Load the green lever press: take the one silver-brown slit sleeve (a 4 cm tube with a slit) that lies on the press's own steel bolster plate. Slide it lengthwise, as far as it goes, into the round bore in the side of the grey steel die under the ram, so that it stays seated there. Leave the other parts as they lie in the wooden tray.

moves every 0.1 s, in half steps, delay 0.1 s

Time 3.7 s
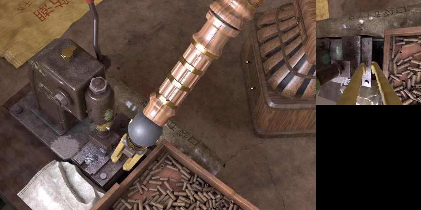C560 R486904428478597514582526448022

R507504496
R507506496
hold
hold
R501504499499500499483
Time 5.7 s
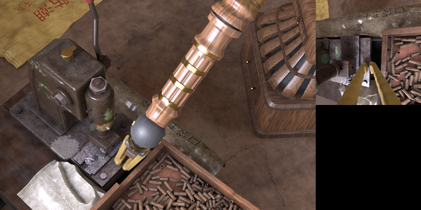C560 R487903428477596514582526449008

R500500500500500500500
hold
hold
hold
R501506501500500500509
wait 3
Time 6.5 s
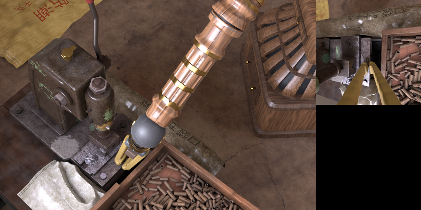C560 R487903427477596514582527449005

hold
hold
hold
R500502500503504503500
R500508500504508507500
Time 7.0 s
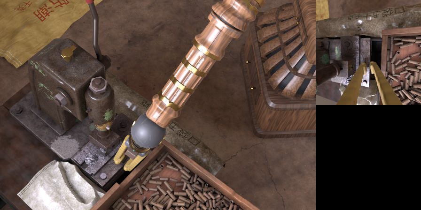C560 R487904428477596514581527449015

R501508499504506507500
hold
hold
hold
hold
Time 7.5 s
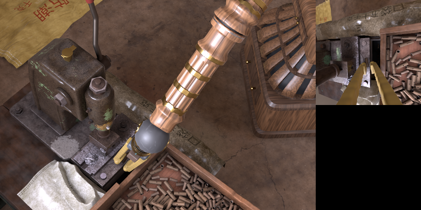C560 R487904428474595518578532447016

R500502500
R500498500499500499503
R501498501499494499503
R500498503500490500500
hold
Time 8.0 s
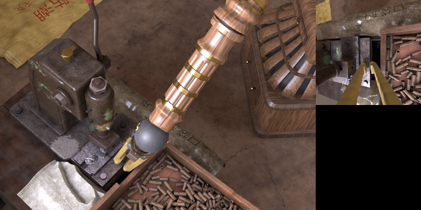C560 R487904428474595517580531449015

R500500500
R500504500
R500506500
R500504500
hold
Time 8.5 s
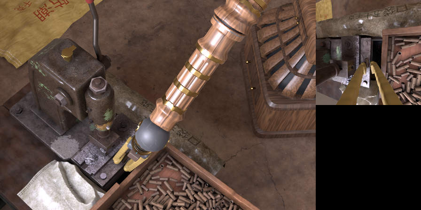C560 R487905428474595517581531450019

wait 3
R503502500500502500500
R504502499500504500500
hold
hold
R501502499499500499488
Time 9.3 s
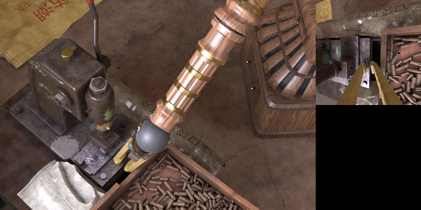C560 R487905428474595517580531449019

hold
hold
hold
hold
R500502500500500500500
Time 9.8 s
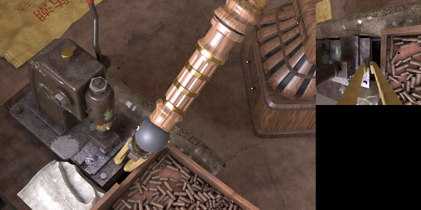C560 R487905428474595517580531449012

hold
hold
hold
hold
R500498500
R500492500
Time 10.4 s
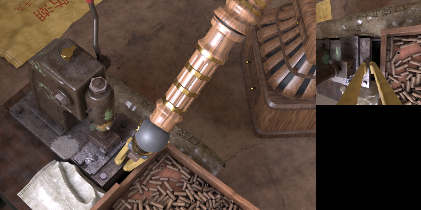C560 R488904428474595517580531449011

hold
hold
R500504503500500500497
hold
hold
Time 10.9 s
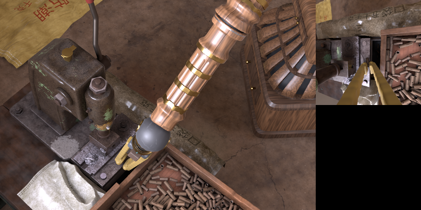C560 R488903428474595517580531449007

hold
hold
hold
R501500501500500500512
R501498501
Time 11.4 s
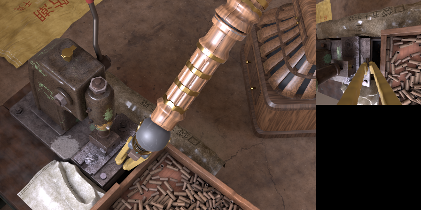C560 R488903428474595517580531448006

hold
R499498501
hold
hold
R499500501503502503500
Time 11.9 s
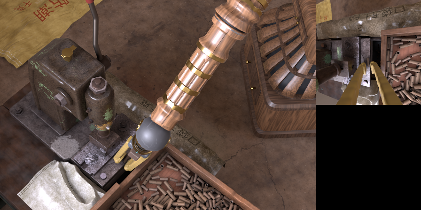C560 R488903428474595517580531448018

R496504501503504506500
R497510500
R499510501501502501500
R501508501
hold
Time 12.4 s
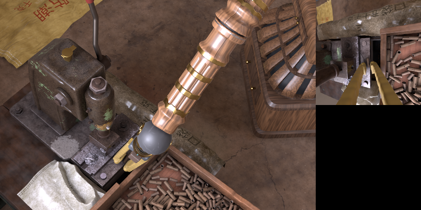C560 R487905428472594519578534447019

hold
R501504499501502501500
R503506497503504503500
hold
R504506499501502501489
hold
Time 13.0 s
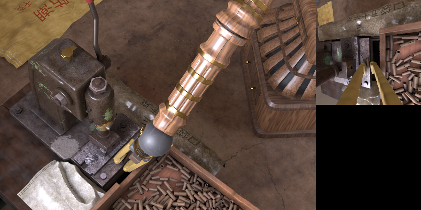C560 R487905428471594520577535446017

hold
hold
R501504499
hold
hold
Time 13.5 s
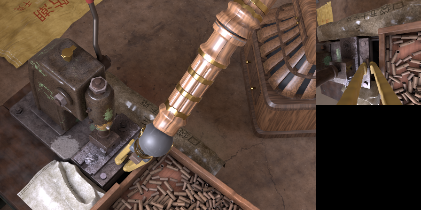C560 R487905428471594520576535446011

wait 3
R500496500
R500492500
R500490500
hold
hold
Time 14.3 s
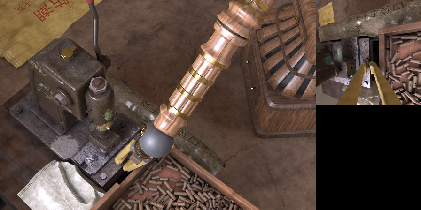C560 R487904428471593521576536446011

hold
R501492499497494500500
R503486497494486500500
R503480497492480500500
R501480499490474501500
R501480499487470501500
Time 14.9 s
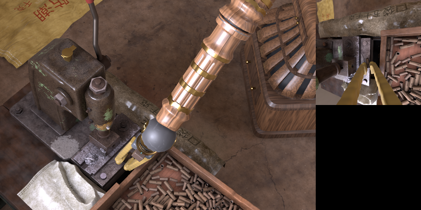C560 R488901427468594513582534454012

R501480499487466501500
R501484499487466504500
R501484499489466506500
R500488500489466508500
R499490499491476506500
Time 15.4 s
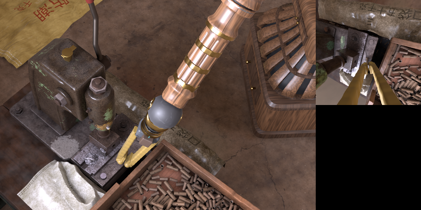C560 R488897427464593493591534477003

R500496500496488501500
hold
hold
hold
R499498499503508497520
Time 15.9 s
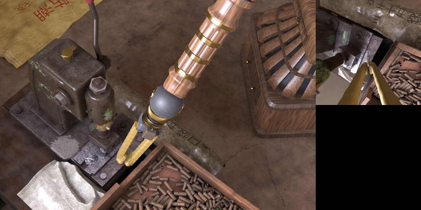C560 R488896427463592487592535484003

R494498497506516494500
R493500496509524492500
R492502494511528492500
R493504493513530490500
R492508494511530489500
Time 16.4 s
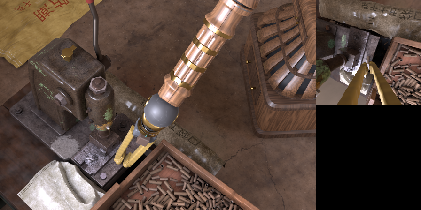C560 R486896426468595500590531469012

R494510497510528490500
R499512499510524493500
R497522500507516499500
R494532503506508503500
R497530503504504504500
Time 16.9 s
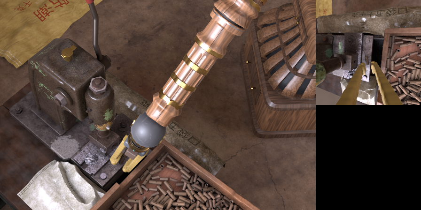C560 R485901425475596514584529453023

R499520501501502504500
R501508501501504504500
R506504506501506504493
R508500506501508504500
R510500507501510504500
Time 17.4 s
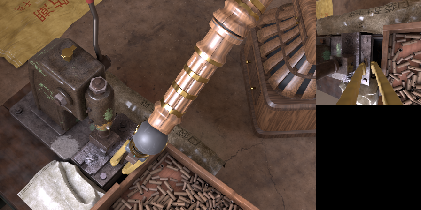C560 R485905426472595517580532450022

hold
hold
hold
R500500500
hold
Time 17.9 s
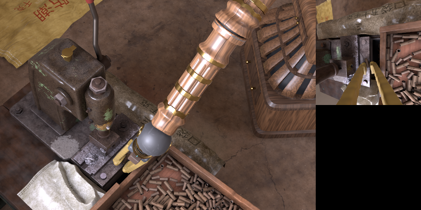C560 R486905427472594518578534448015

hold
R501500504
R503500506
R504502504503504503500
R503504500504510504500
hold
R501504499501504501492
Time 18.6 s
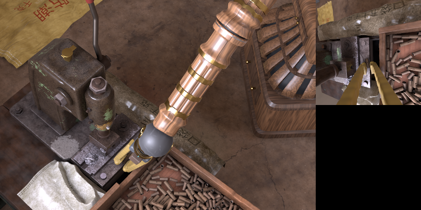C560 R487905428471593521575536445015

hold
R501504499501500501500
hold
hold
hold
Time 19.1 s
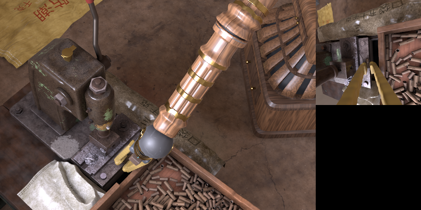C560 R487905427471593521575536444011

hold
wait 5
R501494499499492501500
R501486499494482500500
R501480499490472501500
R500480500489468500500
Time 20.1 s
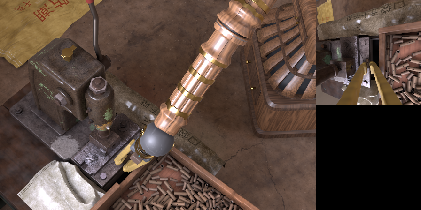C560 R487904427469594516579535450011

R499482501487468501500
R499484501489466503500
R500486500487466504500
R499488501489466506500
R497488503490468507500
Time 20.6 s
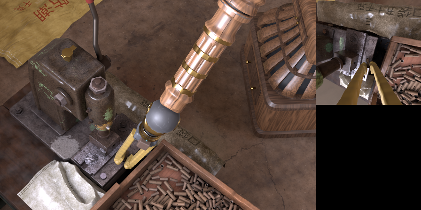C560 R487900427464593495590533473011

R499490501489468508500
R499490501487468510500
R499492504489468511500
R499494504490468513500
R497492503490468515500
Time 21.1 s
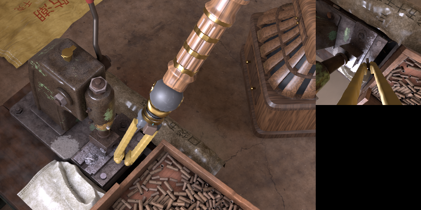C560 R486898428460588475591540497011

R496492504490470515500
R499492504490470518500
R499492504491472520500
R494490506491474523500
R496490504493476521500
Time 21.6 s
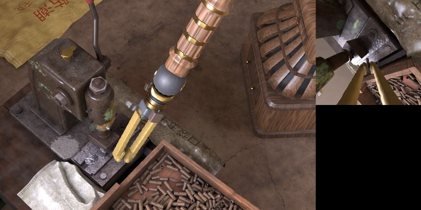C560 R485895429456579457581555517011

R496490504494480517500
R496492504496486513500
R497494503496490510500
R499496501497494508500
R500496500
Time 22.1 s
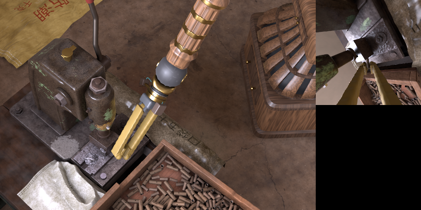C560 R484893430453570447570567526011

hold
R500498500
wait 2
R497498500
R493498504
R493498507
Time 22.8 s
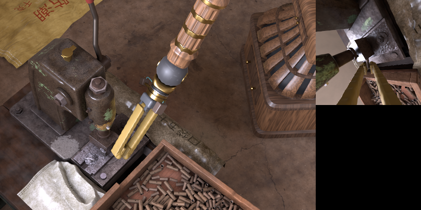C560 R484893430452570447569567526011

R496496504
R496496501
R497496500
hold
R497496500
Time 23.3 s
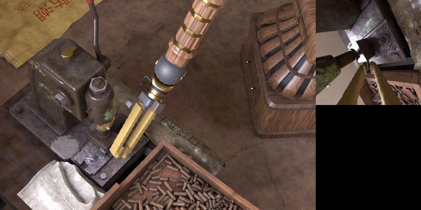C560 R483893430452570447569567526011

R499498501503494506500
R500500503508486511500
R500504506513480516500
R501504507517478517500
R501506510517476517500
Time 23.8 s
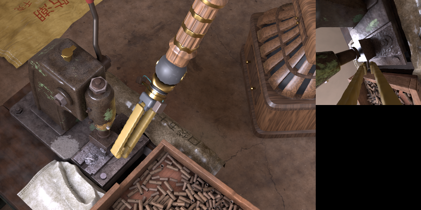C560 R484893431452569446559571539011

R501506510517476517500
R500504508513482516500
hold
R497498503
R496498504
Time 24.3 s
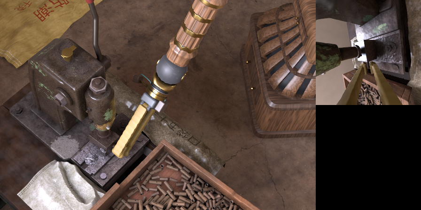C560 R484895432452569446546572552011

hold
R497498503
hold
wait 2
R499498501
R497498503
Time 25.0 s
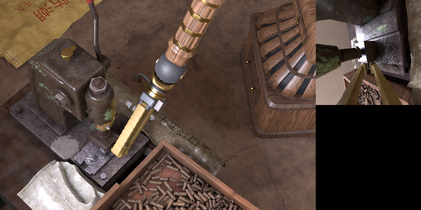C560 R483895433452569446546572552011

R496498504
hold
R499498501
R499498501
hold
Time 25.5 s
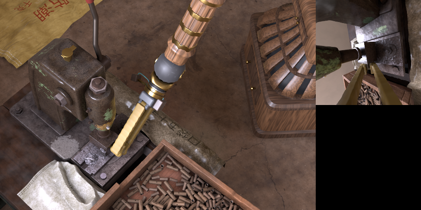C560 R483895433452569446546572552011

hold
hold
R500500500500500500510
hold
hold
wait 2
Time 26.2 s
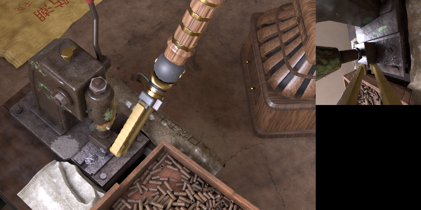C560 R482895434452569446546572552021

hold
R509498494
R520498483
R527496476
R526496480
R520496489501500499500
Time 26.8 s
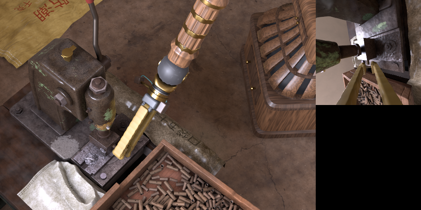C560 R487894430452569446546572552021

hold
R501498499
hold
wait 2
R500500500500500500479
hold
